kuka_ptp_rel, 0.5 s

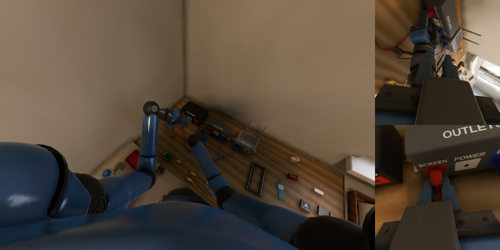R joints -34 13 79 -47 -69 69, 597 -49 32, 70 -36 -62, -46 -89 0, 19. L joints 3 14 114 50 -104 38, 524 79 218, 24 -73 -64, 20 -61 77, 23. Torso joints 672. Base. Camera 96 14 789, 58 9 -81, 15 -99 0

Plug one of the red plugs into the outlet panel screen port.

R: PTP_REL {A1 -2.42, A2 -1.99, A3 3.58, A4 -0.59, A5 -2.71, A6 0.62}
R: GRIP(0.0)
L: PTP_REL {A1 0.37, A2 -0.64, A3 1.40, A4 0.39, A5 -0.43, A6 0.20}
SET_base({forward 1.4, left -0.5, turn_left -0.10})
